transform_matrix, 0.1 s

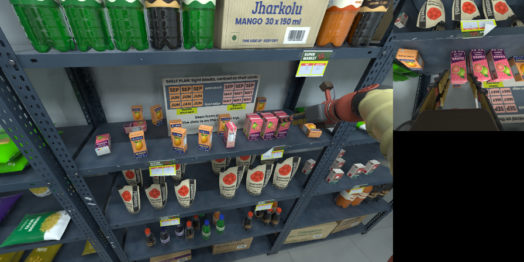R 554 -293 98, 81 0 -59, 0 100 1, 50. Base. Head -10 32. Camera 63 173 401, 83 -15 -53, -17 -98 0
matrix: -0.585 0.001 0.811 0.554 0.009 1.000 0.004 -0.293 -0.811 0.010 -0.585 0.098; gripper: 0.050
base: 0.000 0.000 0.000
head: -0.174 0.559

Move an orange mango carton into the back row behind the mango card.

matrix: -0.589 -0.016 0.808 0.540 -0.023 1.000 0.003 -0.288 -0.808 -0.017 -0.590 0.108; gripper: 0.068
head: -0.176 0.561
